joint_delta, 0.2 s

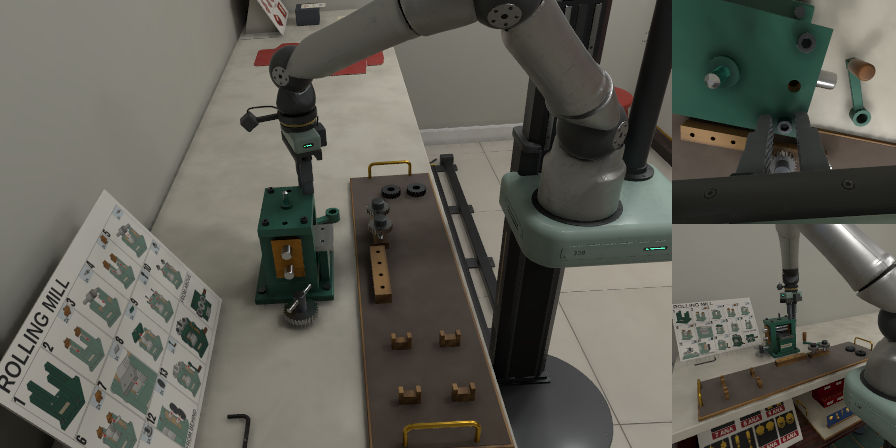R joints 50 40 -58 98 37 63 -47, 40 -521 182, 0 1 -100, -95 -30 0, 19. Torso joints 513. Base. Camera 973 -439 718, -83 -3 -56, 1 100 -7

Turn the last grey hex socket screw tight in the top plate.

R530470552502459479257500 B500500500
